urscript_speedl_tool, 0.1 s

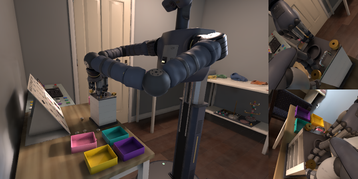R -178 246 909, 0 100 0, 16 0 -99, 19, tips 15 30 124, 24 64 125, 7 64 125, -10 43 56, -22 42 51. L -182 247 760, 0 100 0, 16 0 -99, 18, tips 14 -30 124, 24 -64 125, 6 -62 124, -10 -42 57, -22 -41 52. Base. Camera 437, 1 26 97, 100 -3 0

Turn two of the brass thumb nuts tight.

speedl(in_tool([0.000, 0.000, 0.000, 0.00, 0.07, -0.18]), a=5) # right
rq_move(204) # right
set_thumb([-0.001, -0.021, 0.000]) # right
set_index([0.005, 0.028, 0.005]) # right
set_middle([0.000, 0.022, -0.002]) # right
set_ring([0.000, -0.010, 0.005]) # right
set_little([0.000, 0.000, 0.000]) # right
speedl(in_tool([0.006, 0.007, 0.002, -0.06, 0.01, -0.19]), a=5) # left
rq_move(206) # left
set_thumb([-0.002, 0.021, 0.000]) # left
set_index([0.000, -0.020, 0.001]) # left
set_middle([0.001, -0.011, 0.000]) # left
set_ring([0.000, 0.000, 0.000]) # left
set_little([0.000, 0.000, 0.000]) # left
set_base([0.000, 0.000, 0.00])
